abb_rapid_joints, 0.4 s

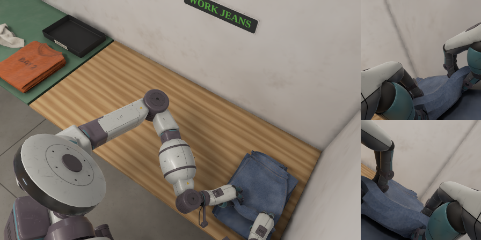R joints 47 33 -5 115 47 -56 -8, 780 -243 103, 48 21 -85, 75 40 52, 6, tips 25 45 152, 27 73 154, 6 70 154. L joints 113 22 -103 118 5 -90 114, 720 -124 103, 54 -18 -82, -84 -10 -53, 7, tips 18 -46 153, 30 -73 155, 5 -73 156. Torso joints 385. Base. Camera 256 -422 1348, 28 52 -81, 91 -42 4
T_ROB_R: MoveAbsJ [47.4,32.6,-4.7,115.0,46.8,-55.7,-7.7], vmax, fine, tool0;
T_ROB_R: g_MoveTo 5.8;
T_ROB_R: Set_thumb [25.3,45.1,152.2];
T_ROB_R: Set_index [27.3,72.9,154.3];
T_ROB_R: Set_middle [6.1,69.7,154.1];
T_ROB_L: MoveAbsJ [112.6,21.9,-103.3,118.1,5.3,-89.6,113.6], vmax, fine, tool0;
T_ROB_L: g_MoveTo 7.1;
T_ROB_L: Set_thumb [17.6,-45.8,152.8];
T_ROB_L: Set_index [29.7,-73.2,154.8];
T_ROB_L: Set_middle [5.5,-73.2,155.5];
Set_torso [384.6];
Set_base [0.0,0.0,0.0];

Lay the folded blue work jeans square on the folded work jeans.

T_ROB_R: MoveAbsJ [43.1,33.5,-2.5,116.5,48.6,-52.5,-9.3], vmax, fine, tool0;
T_ROB_R: g_MoveTo 0.0;
T_ROB_R: Set_thumb [25.7,76.1,139.0];
T_ROB_R: Set_index [29.5,50.9,145.4];
T_ROB_R: Set_middle [6.4,59.6,149.3];
T_ROB_L: MoveAbsJ [110.9,20.0,-104.9,118.7,1.7,-92.7,114.9], vmax, fine, tool0;
T_ROB_L: g_MoveTo 0.0;
T_ROB_L: Set_thumb [25.7,-80.9,137.8];
T_ROB_L: Set_index [28.6,-50.0,144.8];
T_ROB_L: Set_middle [6.2,-58.1,148.5];
Set_torso [385.4];
Set_base [-0.1,0.1,0.0];
